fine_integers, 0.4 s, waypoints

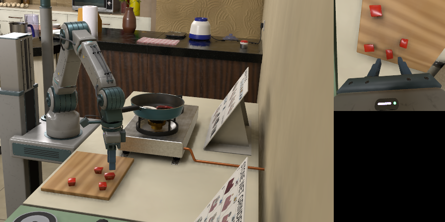R 424 -406 74, 0 0 -100, -42 91 0, 48. Base. Camera 862 -1668 719, -19 93 -32, 98 22 4
42355,-40599,7437,-6751,30678,-24,4765,0,0,0

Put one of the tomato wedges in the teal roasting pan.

41948,-40791,6325,-6783,30694,-57,4765,-3,8,2
